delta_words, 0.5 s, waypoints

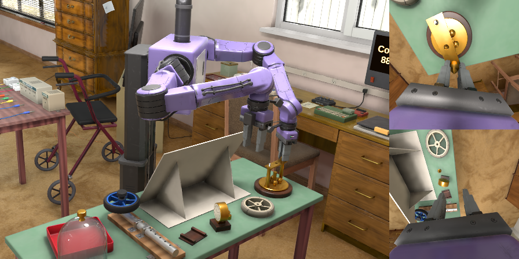R 222 559 1373, 0 100 0, 71 0 -71, 42. L 409 750 1733, 1 100 1, -25 -1 97, 22. Base. Camera 884, 2 35 94, 100 -6 0

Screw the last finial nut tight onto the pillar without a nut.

R left 1 L left 1 up 1 cw 56 tipleft 1 close 9 B500500500
